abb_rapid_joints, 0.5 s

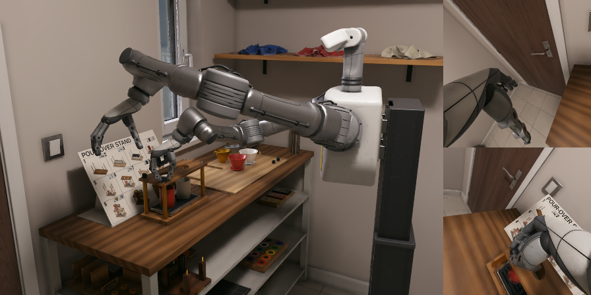R joints 68 11 -57 89 32 -88 61, 675 143 1045, 0 0 -100, 95 30 0, 13, tips 16 34 134, 26 63 135, 7 64 136, -12 46 60. L joints 97 78 -81 86 -107 87 -107, 676 410 1229, 0 0 -100, -71 -71 1, 104, tips 9 10 133, 25 -112 135, 7 -113 135, -11 -113 131. Torso joints 783. Base. Camera -7 1433 1564, 32 -91 -27, -94 -33 -1
T_ROB_R: MoveAbsJ [67.7,10.5,-56.7,89.2,32.4,-87.9,60.5], vmax, fine, tool0;
T_ROB_R: g_MoveTo 13.4;
T_ROB_R: Set_thumb [15.9,34.2,134.2];
T_ROB_R: Set_index [26.4,63.1,135.4];
T_ROB_R: Set_middle [6.9,64.4,136.1];
T_ROB_R: Set_ring [-11.8,46.4,60.0];
T_ROB_L: MoveAbsJ [97.3,77.5,-80.5,85.9,-107.3,87.0,-107.1], vmax, fine, tool0;
T_ROB_L: g_MoveTo 103.7;
T_ROB_L: Set_thumb [8.8,9.9,133.1];
T_ROB_L: Set_index [24.9,-112.5,134.8];
T_ROB_L: Set_middle [6.5,-112.6,135.3];
T_ROB_L: Set_ring [-11.4,-113.2,131.3];
Set_torso [782.9];
Set_base [0.0,0.0,0.0];

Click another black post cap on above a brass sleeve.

T_ROB_R: g_MoveTo 27.1;
T_ROB_R: Set_thumb [14.8,29.5,134.3];
T_ROB_R: Set_index [25.4,71.8,135.4];
T_ROB_R: Set_middle [6.9,73.4,135.1];
T_ROB_R: Set_ring [-10.7,43.5,68.0];
Set_base [0.0,-0.1,0.0];
